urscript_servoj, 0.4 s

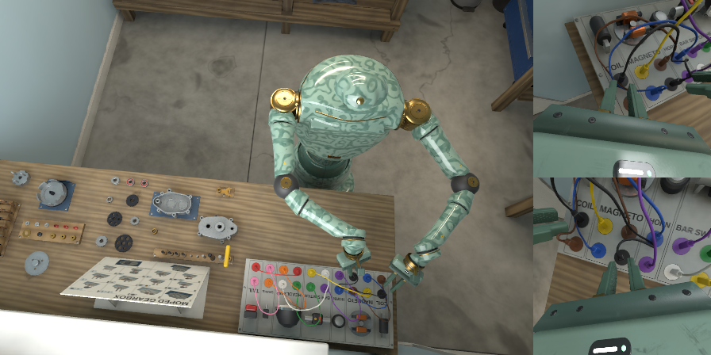R joints 96 0 -85 60 91 -81 59, 652 68 79, 41 21 -89, 46 -89 0, 20. L joints 88 43 -80 81 92 -52 16, 696 203 75, 57 -40 -72, -57 -82 0, 20. Torso joints 266. Base. Camera 811 -253 1477, -34 -2 -94, -8 100 1
servoj([1.6705, -0.0038, -1.4904, 1.0559, 1.5848, -1.4222, 1.0343]) # right
rq_move(209) # right
servoj([1.5290, 0.7572, -1.4016, 1.4116, 1.6124, -0.9118, 0.2831]) # left
rq_move(209) # left
set_torso([0.266])
set_base([0.000, 0.000, 0.0000])

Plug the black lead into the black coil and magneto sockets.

servoj([1.7693, 0.1709, -1.4953, 1.4704, 1.6898, -1.5833, 1.3236]) # right
servoj([1.5768, 1.0357, -1.3817, 1.8191, 1.6132, -1.0096, 0.4752]) # left
set_base([0.000, 0.000, 0.0002])
